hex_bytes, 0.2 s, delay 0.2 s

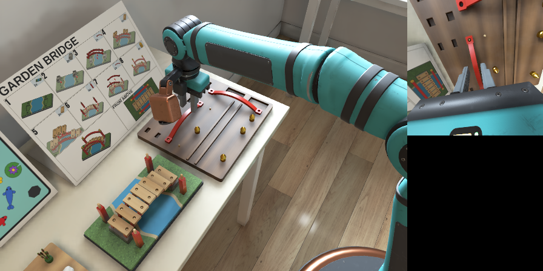R -47 717 675, 0 100 0, 84 0 -54, 26. Camera 786, -1 79 62, 100 1 0

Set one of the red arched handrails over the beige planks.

805805847800800800C39
